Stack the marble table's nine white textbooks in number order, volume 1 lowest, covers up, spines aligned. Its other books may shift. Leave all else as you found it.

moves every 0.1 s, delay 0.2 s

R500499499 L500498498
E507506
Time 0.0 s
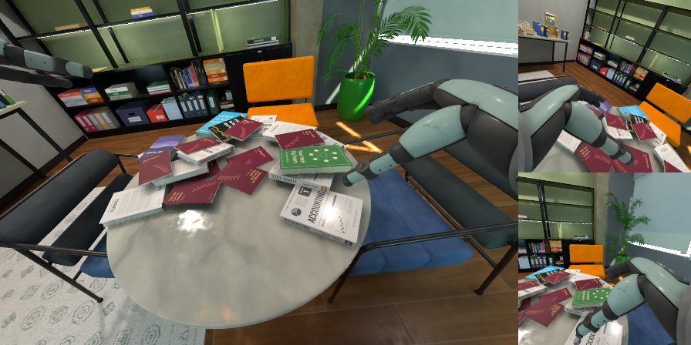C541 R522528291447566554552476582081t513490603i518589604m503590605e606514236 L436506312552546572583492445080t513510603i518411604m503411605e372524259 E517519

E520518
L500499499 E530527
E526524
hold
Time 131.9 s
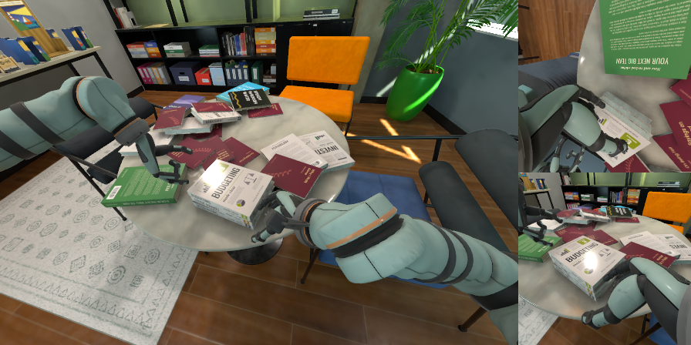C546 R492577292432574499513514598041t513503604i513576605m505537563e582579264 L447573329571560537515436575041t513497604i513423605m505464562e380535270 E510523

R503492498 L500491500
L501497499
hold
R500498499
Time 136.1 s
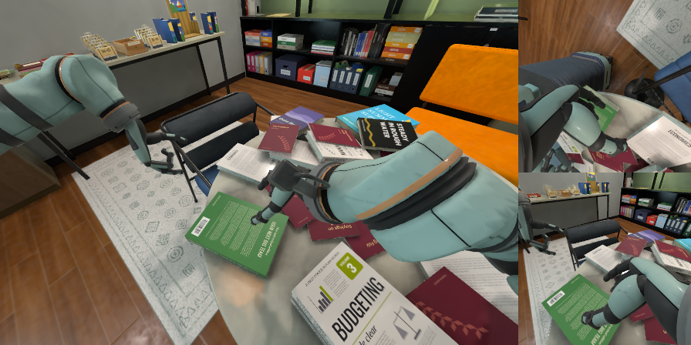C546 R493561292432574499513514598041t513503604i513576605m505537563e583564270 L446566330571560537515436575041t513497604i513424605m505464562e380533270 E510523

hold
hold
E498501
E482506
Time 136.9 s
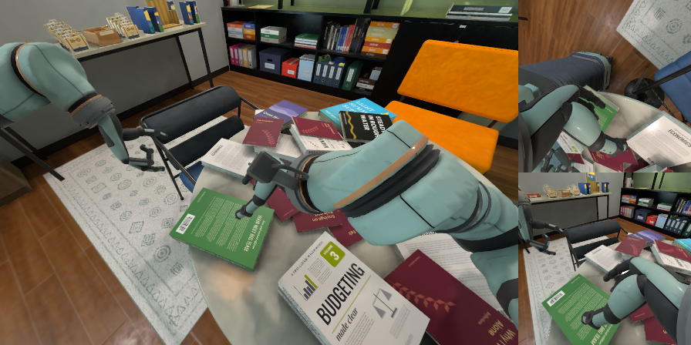C549 R486560292433574491502514599041t513503604i513576605m505537563e577563280 L434565324567560544507436576041t513497604i513424605m505464562e376532258 E503526

E413530
E445519
hold
hold
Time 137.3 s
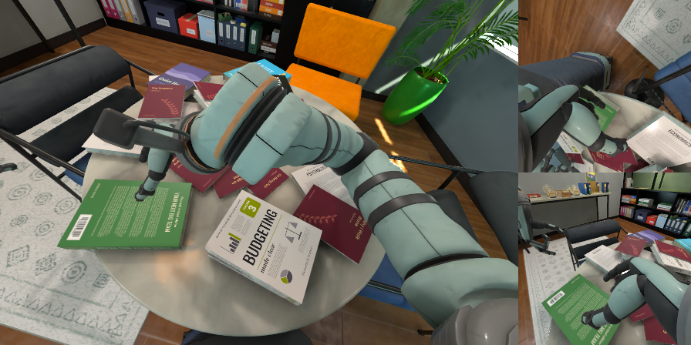C555 R460558285441574467465514593041t513503604i513576605m505537563e550562308 L400564296545560566478436573041t513497604i513424605m505464562e371531212 E479534

hold
hold
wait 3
R501499501500499500500
R500502506499498498500e505503500
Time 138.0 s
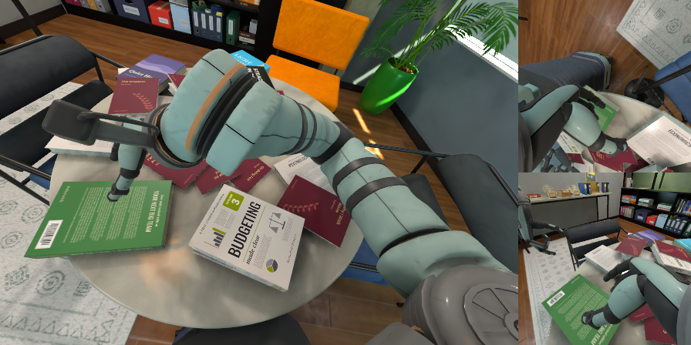C555 R457558283443574463460514590041t513503604i513576605m505537563e545562312 L397563291541560569474436572041t513497604i513424605m505464562e372531206 E476535

R499506513499495497500e510501501
R498509520498493497500e514502501
R498510529497491497500e518502501
R499509538498490500500e521501500
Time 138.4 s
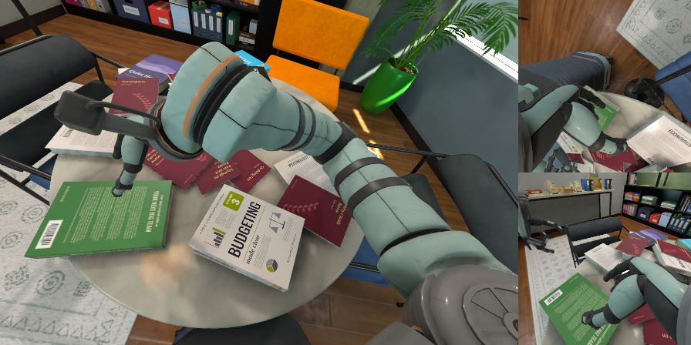C555 R457560286447575460456516588041t513503604i513576605m505537563e547562312 L397563291541560569474436572041t513497604i513424605m505464562e372531206 E476535

R501508547499491504500e525500500
R505507558502492507500e527499499
R511504570506495511500e527499498
R518502579510499514500e528498497
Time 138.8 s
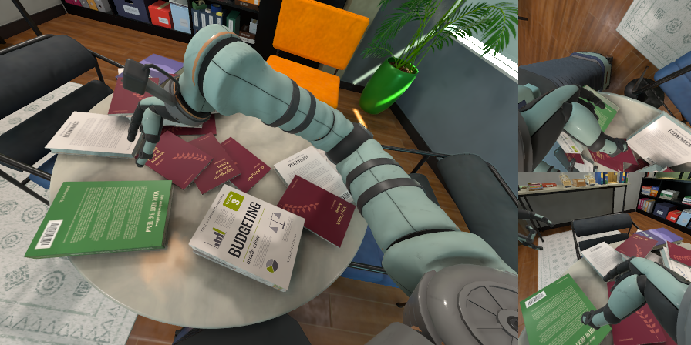C555 R456564302453573450444519581041t513503604i513576605m505537563e557561312 L397563291541560569474436572041t513497604i513424605m505464562e372531206 E476535

R527500586515503515500e527497497
R537498589520507513500e526496496
R545497586523511511500e523496495
R550496578524513508500e520496495
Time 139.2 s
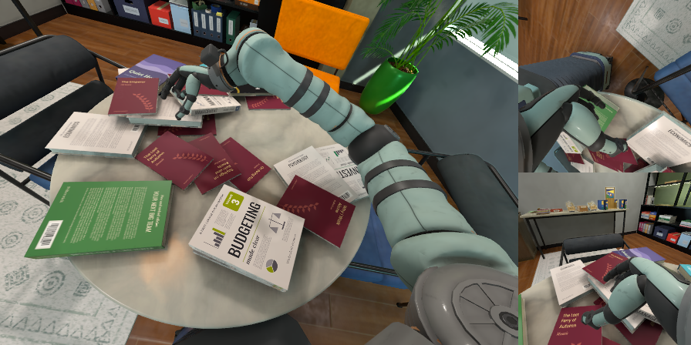C555 R463566337442570459440497580041t513503604i513576605m505537563e569559311 L397564290541560569474436572041t513497604i513424605m505464562e372531205 E476535

R551495568522513504500e516497496
R546495554519513502500e511498497
R536495538515510500500e508498498
R523495521509506500500e503499499
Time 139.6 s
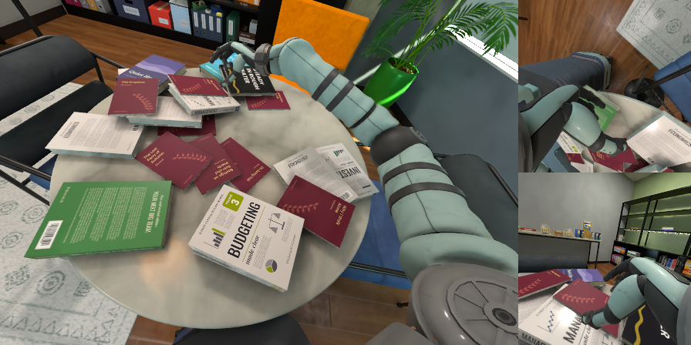C555 R483565374429570494456463582041t513503604i513576605m505537563e579557309 L397563290541560569474436572041t513497604i513424605m505464562e372531205 E476535

R510498508504503500500
hold
hold
hold
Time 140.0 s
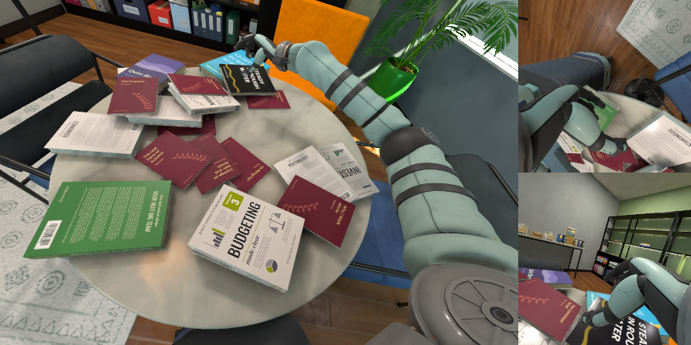C556 R495564386429570512464450579041t513503604i513576605m505537563e582556307 L397563290541560569474436572041t513497604i513424605m505464562e372531205 E476535

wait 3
R500498498
hold
R500498498
hold
hold
R500504498
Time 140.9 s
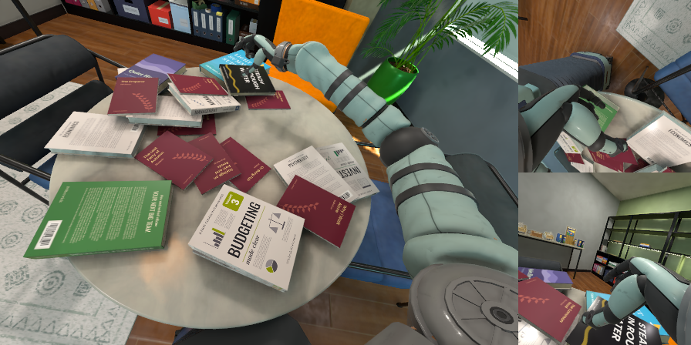C556 R494564386429570512464450579041t513503604i513576605m505537563e582556308 L397563290541560569474436572041t513497604i513424605m505464562e372531205 E476535

R500512499
R500519499500501500500
R501522499
R501519498
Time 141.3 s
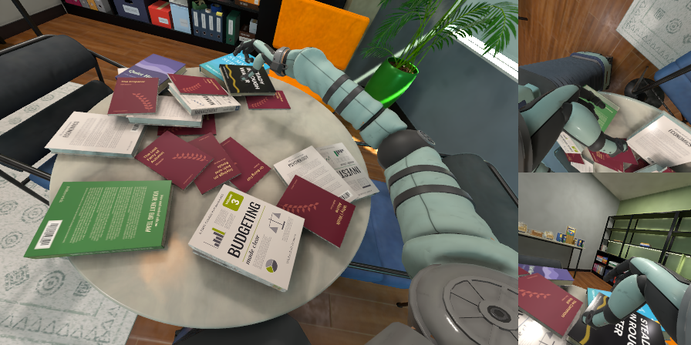C556 R494568386429570512465450579041t513503604i513576605m505537563e582557307 L397563290541560569474436572041t513497604i513424605m505464562e372531205 E476535

R500513498
R500507499
hold
hold
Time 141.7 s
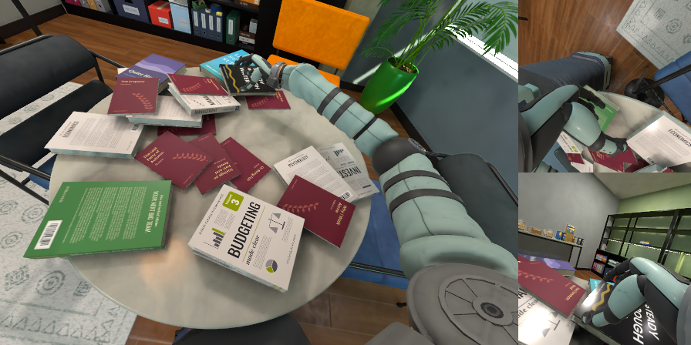C556 R494576386429570512465450580041t513503604i513576605m505537563e582562306 L397563290541560569474436572041t513497604i513424605m505464562e372531205 E476535

hold
L506498504500497499500
L512499510499494498500
L521499519498491497500
L528499526497487496500
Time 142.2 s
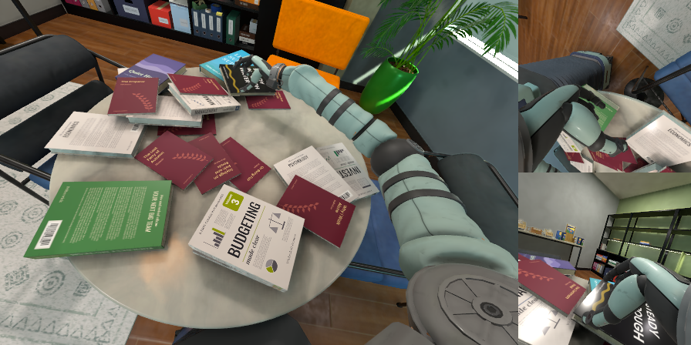C556 R494577386430570513465450580041t513503604i513576605m505537563e582563306 L397563291540560569472436572041t513497604i513424605m505464562e372531206 E476535

L532499531497485496500
L534499533497484495500
L535499533497483495500
L535498533498482495500
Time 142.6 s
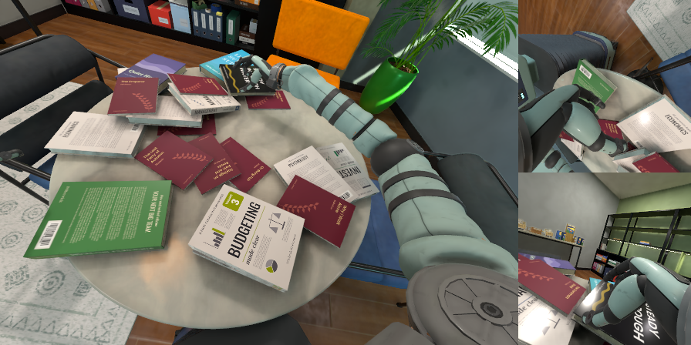C556 R494577386430570513465451580041t513503604i513576605m505537563e582563306 L408564303530561573456441568041t513497604i513424605m505464562e374534217 E476535

L536498533498483494500
L535499533497483494500
L535499534497483495500
L535499534497483495500
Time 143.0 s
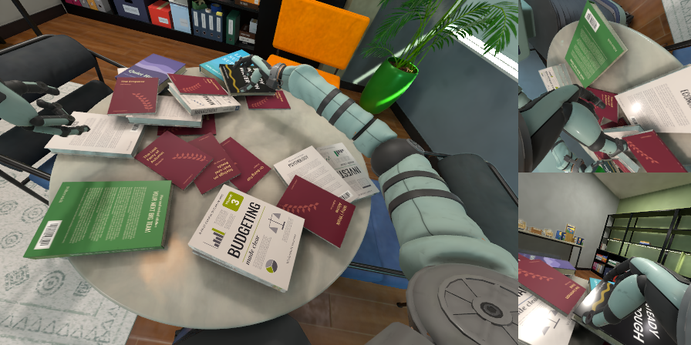C556 R494577386430570513465451580041t513503604i513576605m505537563e582563306 L423564318516563576435449556041t513497604i513424605m505464562e380538232 E476535

L534499533497483495500
L534499533498483495500
L533498532498483495500
L529499528498485496500
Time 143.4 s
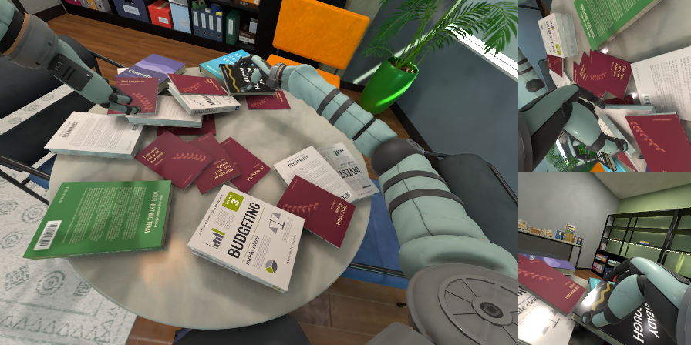C556 R494577386430570513465451580041t513503604i513576605m505537563e582563306 L438564333501567574419458540041t513497604i513424605m505464562e392539247 E476535

L522499521499489497500
L514498513500493498500
L505498506500496499500
hold
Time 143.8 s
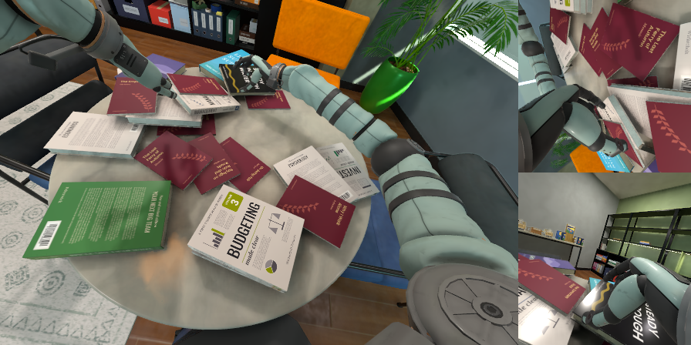C556 R494577386429570512465451580041t513503604i513576605m505537563e581563306 L451565346490571570409465523041t513497604i513424605m505464562e405538258 E476535

hold
hold
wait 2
L498498497
hold
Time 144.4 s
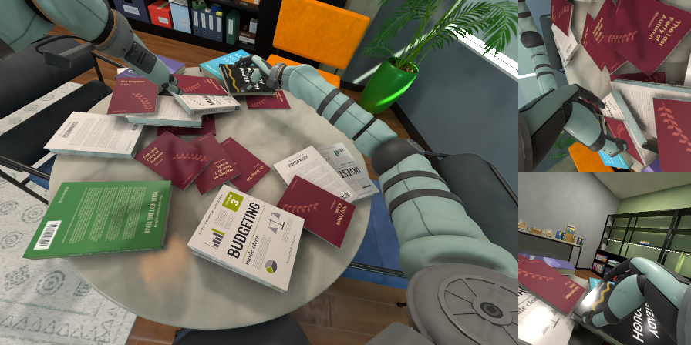C556 R494577386429570512465451580041t513503604i513576605m505537563e581563306 L452565348488571570408465520041t513497604i513424605m505464562e407538259 E476535

hold
hold
R499498497
R498498496499501500500
R497498496
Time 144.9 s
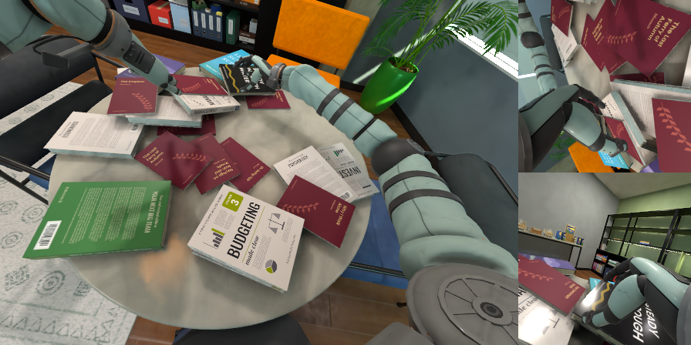C556 R494577386429570512465451580041t513503604i513576605m505537563e581563306 L452565348488571570408465520041t513497604i513424605m505464562e407538259 E476535

R497498496
hold
hold
hold
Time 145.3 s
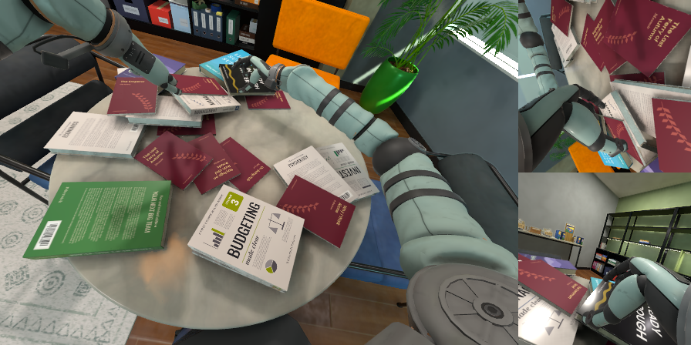C556 R493577385430570512466451580041t513503604i513576605m505537563e582562306 L452565348488571570408465520041t513497604i513424605m505464562e407538259 E476535

hold
hold
R499497498
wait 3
R498503497 L498507499500501500500
R498509497 L497516500
R499515498 L498520500
R500518498 L499519499
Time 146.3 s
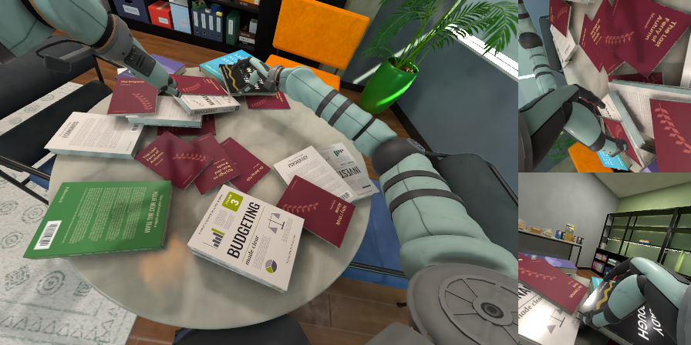C556 R493578385429570512466451580041t513503604i513576605m505537563e581562306 L451567348489571570408465521041t513497604i513424605m505464562e407539259 E476535

R500515498 L500516498
R500510498 L500511498
R498509497t497498500 L500508498
R497509498t495495500 L499505499
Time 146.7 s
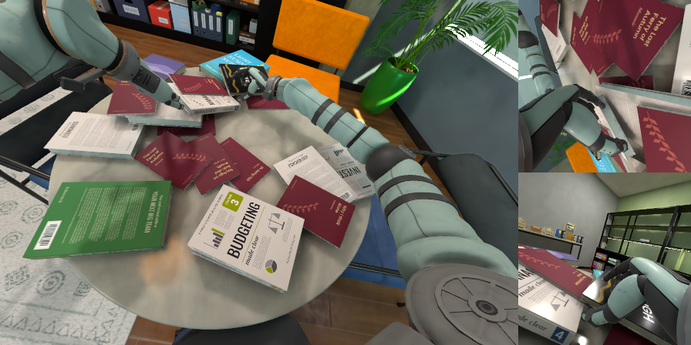C556 R493585385429570512466451580037t516506604i513576605m505537563e581567305 L451575348489571570409465521041t513497604i513424605m505464562e406544259 E476535

Rt493491500 L499502500
hold
R499500498t499498500 L503498501
R498499497t501501500i499497500 L505499503
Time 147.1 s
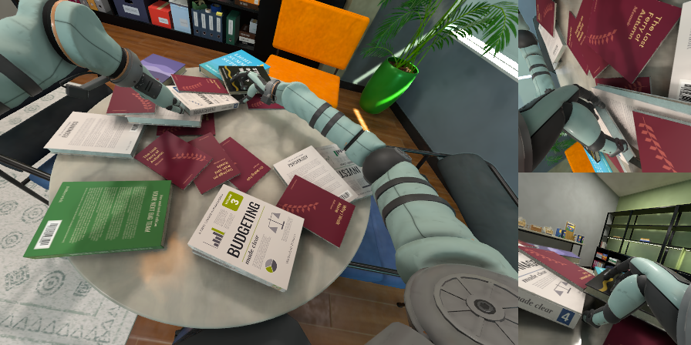C556 R493587385429570512466451580042t512503604i514578605m505537563e580569305 L451578348489571570408465521041t513497604i513424605m505464562e406546259 E476535

R495498495 L505500504
R493498493 L504500503
R493497491i499496501 L502499498i500499500
R492496489t506499501i500495501 L498498492
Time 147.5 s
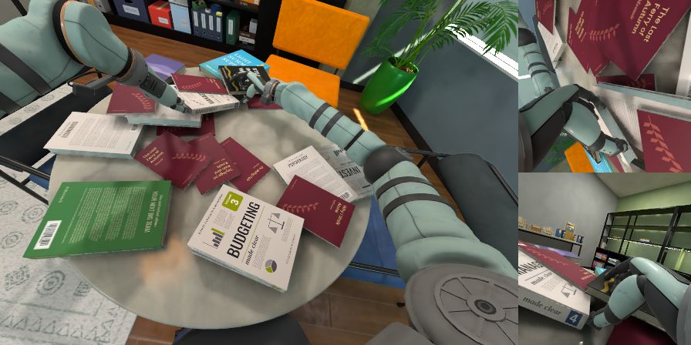C556 R492587384429570513466451580041t509503604i513578605m505537563e580568305 L453578350489571569409465521039t513497604i513427605m505464562e408546260 E476535

R491493485500500500500t508498501e502491502 L495495488i499495500
R491487484501500499500t509499501 L494491486501500499500i498493500
R494475487502500497500t511499501 L496484488503500497500i498492500
R496465490502500496500t512499501i500502500 L498477491504500495500i498491500
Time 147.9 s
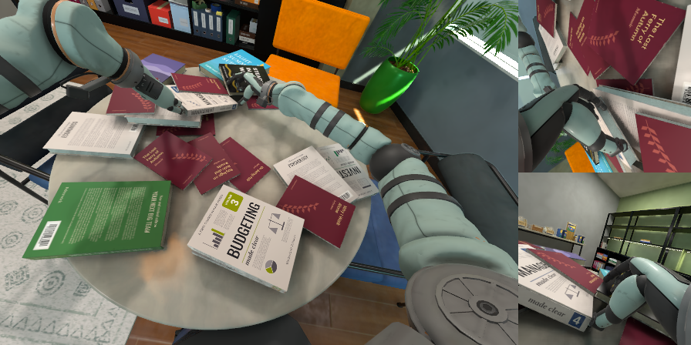C556 R490586380430570513465451580040t507503604i512574606m505537563e582565305 L452577347489571570409465521038t513497604i514430605m505464562e406546258 E476535

R497457492504500495500t513500501 L500472493504500494500i497491499
R499451493505500494500t514501500 L501469495505500493500i497490499
R499447492505501494500t515502500 L502466495506500492500i497489498
R499446492505501494500t516502500 L503465494506500492500i497488498
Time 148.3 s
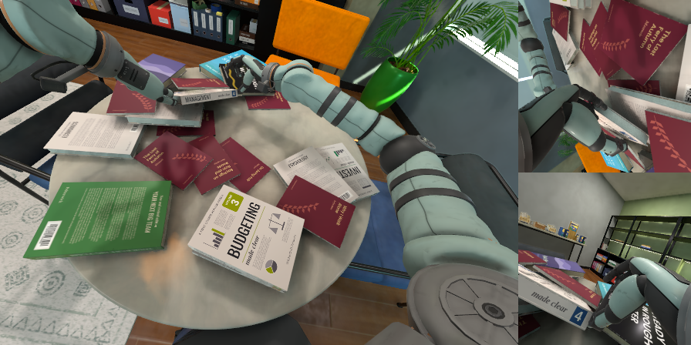C556 R489572377436575517461449577042t507501604i512575606m505537563e584559306 L451567343494568573406471519038t513497604i514429606m505464562e400544255 E476535

R499447492504500494500t517503500 L503465495506500493500i496487498
R498451493504500495500t517503500 L503467496505499494500
R498462494503501497500t518503500 L503474497504499495500i496486497
R498475494501501499500 L503481498503500496500
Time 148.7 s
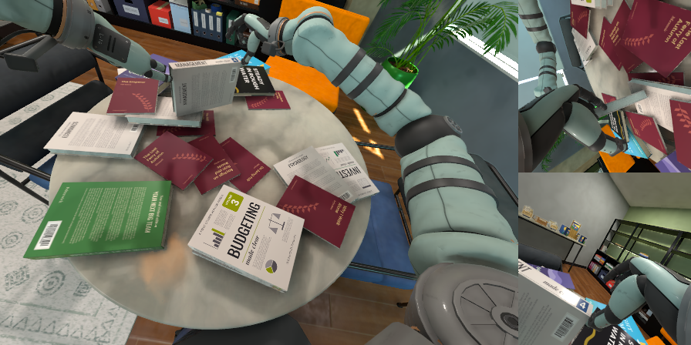C556 R490550375444579523456448573041t508502604i512575606m505537563e585548307 L451553342500562579404479517038t513497604i514428606m505464562e397542252 E476535

R497486496t519503500 L503489500i496486497
Rt519502500 Li495485497
hold
Li495484497
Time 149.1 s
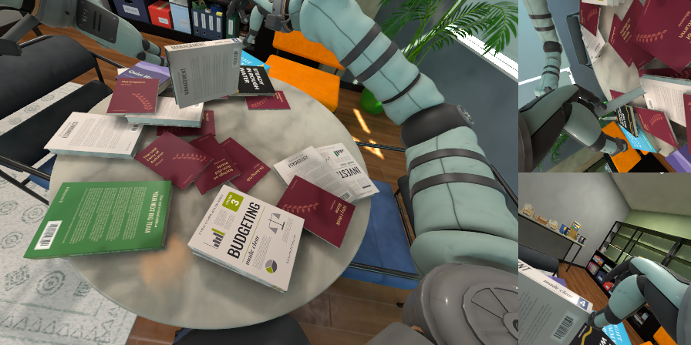C556 R491542375446581525454447571040t509503604i512575606m505537563e584542308 L452547341503560580403482517039t513497604i514427605m505464562e397540252 E476535

Li495484497
Li495484496
Li495484496
Li494484496
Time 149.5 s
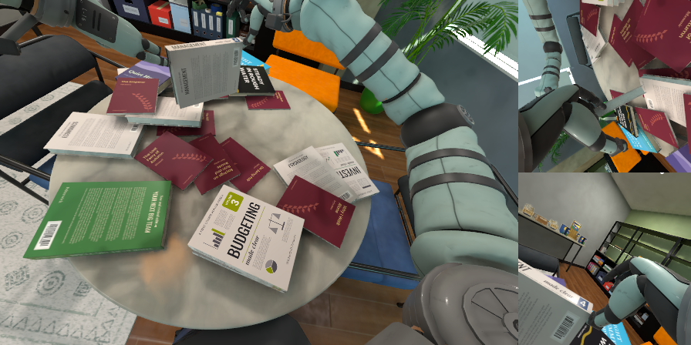C556 R491542375446581525454447571040t509504604i512575606m505537563e584542308 L452547341503560580403482517039t513497604i513426606m505464562e397540252 E476535

Rt520502500 Li494484496
B498502496
Li495483496 B493507487
Li495483496 B486514476
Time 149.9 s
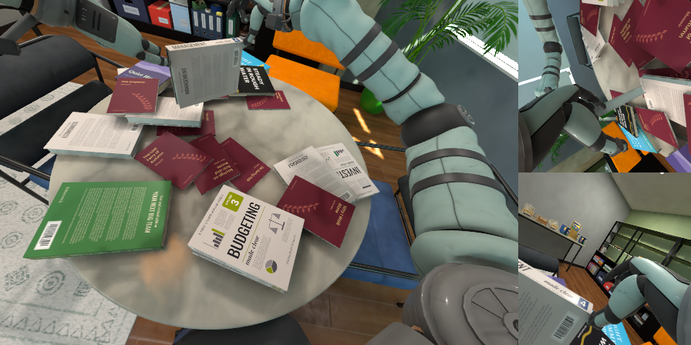C556 R491542375446581525454447571040t509504604i512575606m505537563e583542308 L452547341503560580403482517040t513497604i513426605m505464562e397540252 E476535

R496494492 B481520465
Rt521500499 B476525455
B471529447
R496498496499501501500t522500499 B467534440
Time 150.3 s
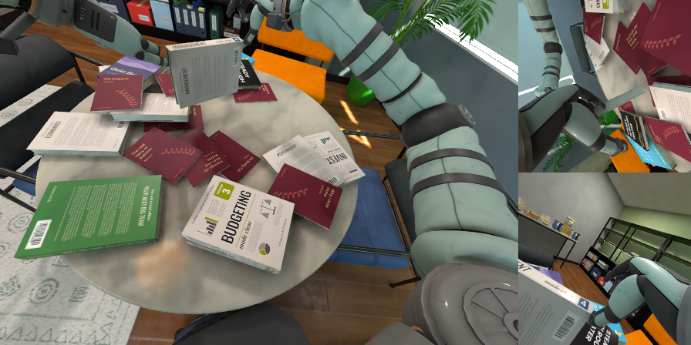C556 R491542374446581525454447571039t508504604i512575606m505537563e582542310 L452546340503560580403482517040t513497604i513424605m505464562e396540251 E476535

B465538433
B463541428
B461543426
Rt523502500 B460544424
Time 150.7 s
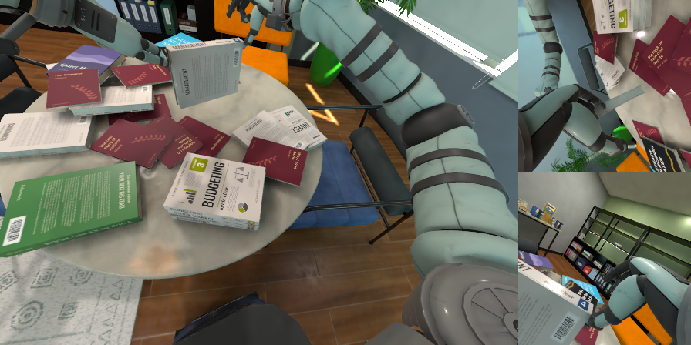C556 R491542375447581525454447571040t508503604i512575606m505537563e581542312 L451547341503560580403482517040t513497604i513424605m505464562e395540251 E476535

L502498500 B460543424
B461542425
B462541428
Rt523502499 B465538433
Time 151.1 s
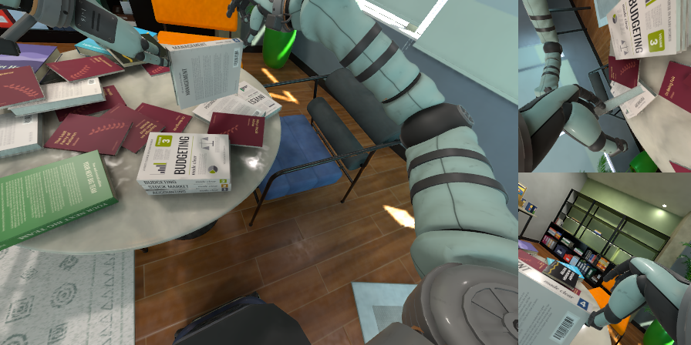C556 R491542375447581525454447571040t509503604i512575606m505537563e581542313 L451547341503560580403482517040t513497604i513424605m505464562e395540251 E476535

B468534440
B472530448
Rt524502499 B476525456
B481519465
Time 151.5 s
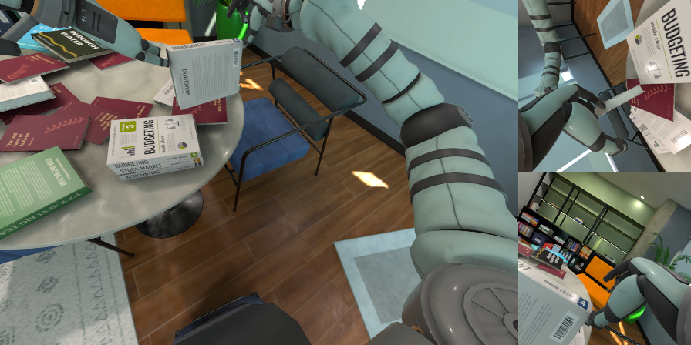C555 R491542375447581526453447571040t509504604i512575606m505537563e582543312 L451547341503560580403482517040t513497604i513424605m505464562e396540252 E476535

B487513476
Rt524502498 B493507487
hold
Rt524502498
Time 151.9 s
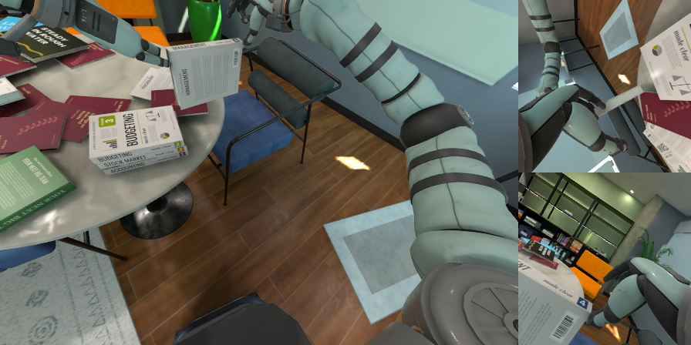C555 R491542375447581526453447571040t510504604i512575606m505537563e583543310 L451547341503560580403482517040t513497604i513424605m505464562e396540252 E476535

hold
Rt525502499 Li494484495
hold
hold
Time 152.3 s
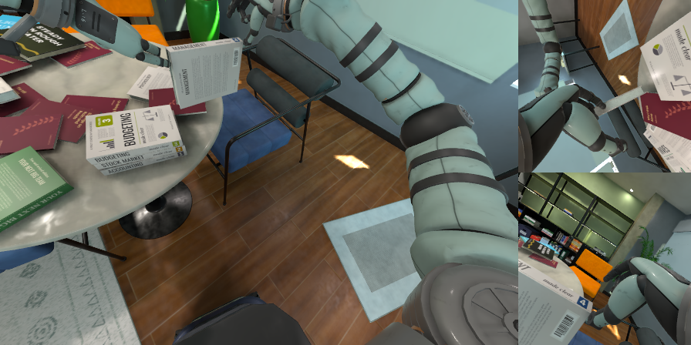C556 R491542375447581525453447571039t510504604i512575606m505537563e583542308 L451547341503560580403482517040t513497604i513424605m505464562e396540251 E476535

Rt525502498
hold
hold
Rt525502498 Li494481495
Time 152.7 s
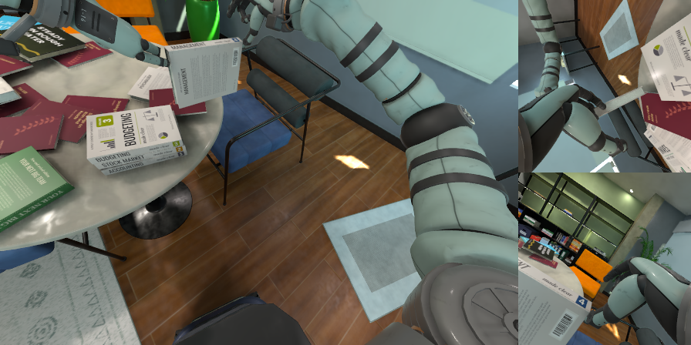C556 R491542375447581525453447571039t511504604i512575606m505537563e584542308 L451547341503560580403482517040t513497604i513426605m505464562e396540252 E476535

hold
Rt525502498 E510495
Li494480495 E535484
Rt525502498 E568467
Li494479495 E599452
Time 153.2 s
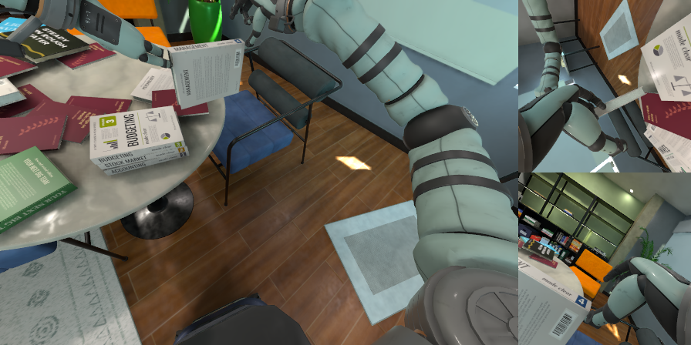C555 R494542375448581527455447572039t512504604i512575606m505537563e585542306 L454547341505560580404482519039t513497604i513426605m505464562e397540253 E477534

E618443
E621442
Li493481494 E607449
Li493481494 E577463
